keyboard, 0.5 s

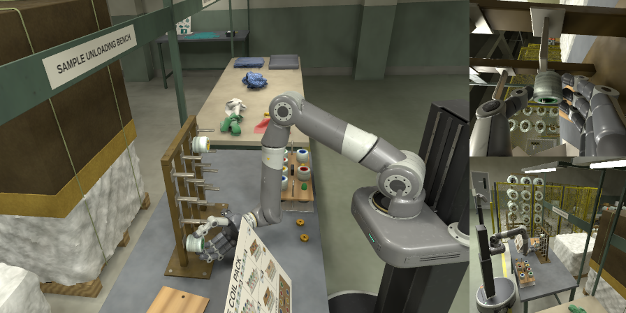R -153 789 808, -87 0 -50, 0 100 0, 52, tips 0 -38 176, 30 34 178, 0 37 178, -30 34 178. Base. Camera 902, -3 50 87, 100 5 0

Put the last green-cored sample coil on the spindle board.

> d5 r5 q2 x17 thumb 0 22 -6 index 0 -12 -3 middle 0 -13 -3 ring 0 -11 -2
